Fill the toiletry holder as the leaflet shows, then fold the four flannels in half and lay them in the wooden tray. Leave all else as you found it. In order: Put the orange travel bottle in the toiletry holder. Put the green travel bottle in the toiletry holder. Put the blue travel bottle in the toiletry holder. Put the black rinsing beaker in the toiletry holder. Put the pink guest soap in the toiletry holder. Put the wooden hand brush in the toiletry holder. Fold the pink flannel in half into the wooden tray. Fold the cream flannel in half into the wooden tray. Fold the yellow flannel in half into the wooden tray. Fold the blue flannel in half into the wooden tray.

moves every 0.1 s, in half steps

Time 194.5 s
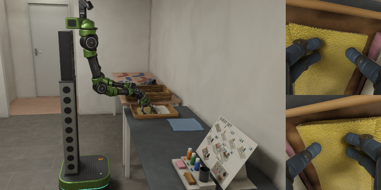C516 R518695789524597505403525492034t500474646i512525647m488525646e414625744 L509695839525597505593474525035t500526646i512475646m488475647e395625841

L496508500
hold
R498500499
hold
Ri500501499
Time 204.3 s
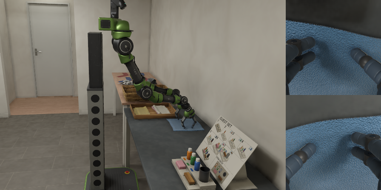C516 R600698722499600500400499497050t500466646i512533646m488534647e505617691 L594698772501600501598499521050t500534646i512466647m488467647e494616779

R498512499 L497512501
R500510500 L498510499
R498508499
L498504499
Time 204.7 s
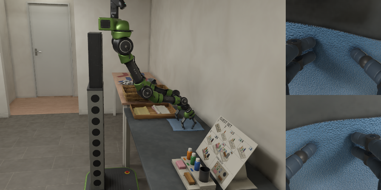C516 R600700722500600500400500497050t500466646i512533646m488534647e506616692 L593700772501600501598499521050t500534646i512467647m488467647e495615779

Rm500499500
hold
hold
Rt500505500i500495500m500495500 Lt500495500i500505500m500505500
hold
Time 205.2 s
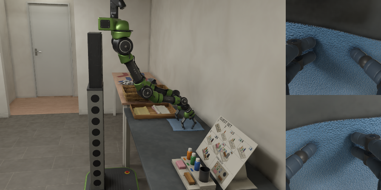C516 R600700722500600500400500497048t500467646i512532646m488533647e506616692 L593700772500600501598499521048t500533646i512467647m488467647e495615779

Rt500505500m500495500 Lt500495500
Rt500505500i500495500m500495500 Lt500494500i500505500m500505500
Rt500505500i500495500m500495500 Lt500494500i500505500m500505500
Rt500506500i500495500m500495500 L499502502t500494500i500506500m500505500
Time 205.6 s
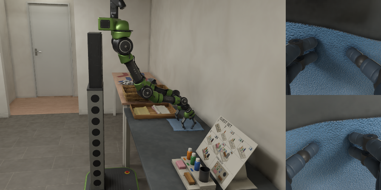C516 R600700722500600500400500497042t500470646i512530647m488529647e506616692 L593700772500600501598500521041t500527646i512469647m488469647e495615779

Rt500506500i500495500m500494500 Lt500494500m500506500
Rt500506500i500495500m500494500 Lt500494500i500506500
Rt500507500i500494500m500494500 Lt500494499i500506499m500506499
Rt500502499m500493499 Lt500493499i500507499m500502499
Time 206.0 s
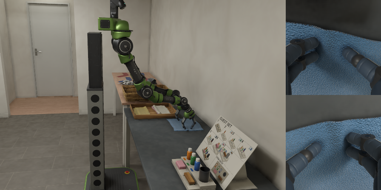C516 R600700722500600501400500497036t500474646i512527647m488526647e507616692 L593700772500600500598500521034t500522646i512471647m488470647e495615779

Ri500494499m500493499 Lt500494499
Ri500494499m500493499 Lt500495500
Lt500495500i500501500m500501500
Rt500501500i500494500m500494500 Lt500495500m500501500
Rm500494500 Lt500494500
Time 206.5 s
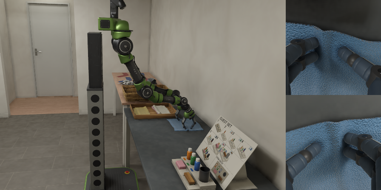C516 R600700722500600501400500497032t500473646i512523647m488522647e506616692 L594700772500600500598500521027t500515646i512471647m488470647e495615779

Ri500494500m500493500 Lt500494500
Rt500501500i500493499m500497499 Lt500494500m500501500
R498504499i500493499 Lt500493499
Ri500493499 Lt500492499
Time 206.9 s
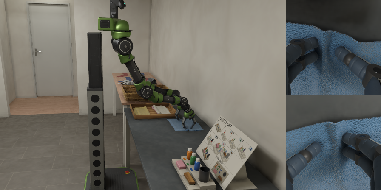C516 R600700722499600501400499497031t500473646i512521647m488521647e506616692 L594700772501600500598499521023t500510647i512471647m488470647e496615779

Rt500504499i500496499m500495499 Lt500494497i500505499m500504499
Rt500512496i500490496m500489496 Lt500487493i500512497m500511498
Rt500520493i500484494m500483494 Lt500481489i500518495m500517496
Rt500520492i500483493m500483493 Lt500482490i500517495m500515496
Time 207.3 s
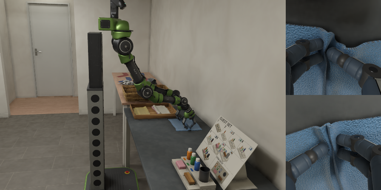C516 R600701722499600500400499497006t500487641i512510643m488510643e507616692 L594701772500600500598500521001t500498640i512480645m488479645e495615779

Rt500514495i500488496m500488496 Lm500512496
Ri500491497m500490497 Lt500489494i500511497m500512497
Li500511497
Rt500511496i500491497m500490497
Ri500490497 Lt500489494i500512497
Rm500489496
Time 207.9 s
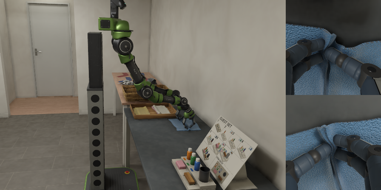C516 R600701722499600500400499497002t500488642i512507644m488507644e506616692 L593701772500600500598499521000t500497641i512481645m488479645e495615779

Rt500512495i500489496 Lm500512496
Ri500490496
Rt500504499i500499499m500498499 Lt500500499i500505498m500506498
Rt500488502i500516502m500516502 Lt500522504i500492500m500494500
Rt500476503i500527502m500527502 Lt500534504i500484501m500486501
Rt500475503i500528502m500528502 Lt500532504i500482502m500484502
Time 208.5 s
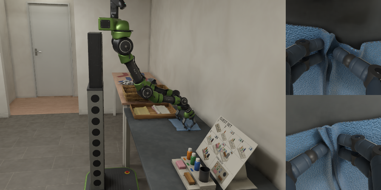C516 R600701722500600500400500497022t500478644i512517645m488518646e506616692 L594701772501600501598499521021t500514644i512476645m488475645e495615779

Rt500479502i500525501m500525501 Lt500528501i500483502m500485502
Rt500485500i500520500m500519500 Lt500521500i500487501m500488501
Rt500490500i500515500m500514499 Lt500516499i500490500m500490500
Lt500511499i500491500
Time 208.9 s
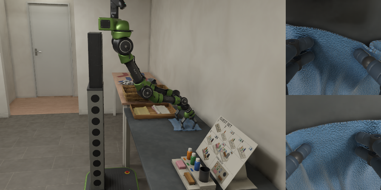C516 R600700722500600500400500497066t500458645i512540646m488541646e506616692 L594700772501600501598499521059t500539645i512463646m488463646e495615779

Rt500506499i500496500m500496500 Lt500505500i500496500m500497500
Rt500517497i500484499m500484499 Lt500494500i500504500m500506500
Rt500525495i500477498m500477498 Lt500485499i500511499m500513499
Rt500521496m500480498 Lt500478496i500517498m500519497
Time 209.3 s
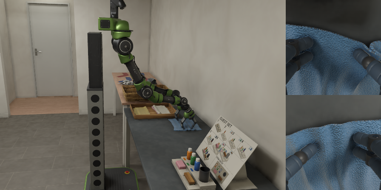C516 R600701722499600500400499497051t500468644i512536646m488536645e506616692 L593701772500600501598499521057t500538645i512463646m488463646e495615779

Ri500486498m500486498
Rt500503501i500492499m500493500 Lt500491499m500510499
Rt500499502i500495500m500497501 Lt500499501i500506500
Rt500497503i500498501m500500502 L498498499t500502502m500502501
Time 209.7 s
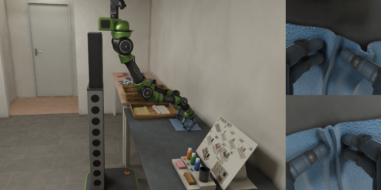C516 R600701722499600500400499497020t500483642i512521644m488520644e506616692 L594701772500600501598500521023t500519642i512478645m488479644e495615779

Rt500497502 Lt500503502i500502501m500501501
Rt500497502i500499501
R500496500 L500496500t500502502m500500501
R500490500m500501501 L500490500t500502501i500500501m500499501
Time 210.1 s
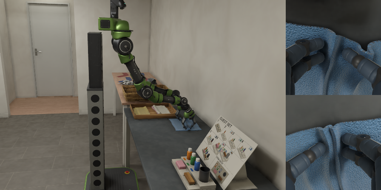C516 R600701722499600500400499497023t500480644i512521646m488519646e506616692 L593701772500600501598499521025t500521644i512478646m488480645e495615779

R498484499t500498501 L498482499
R498476499 L498476499i500501500
R497472501t500496501i500503501m500503500 L496472500t500503501i500497501m500497501
R497468501t500489501i500512501m500512500 L496470500t500511500i500489500m500488500
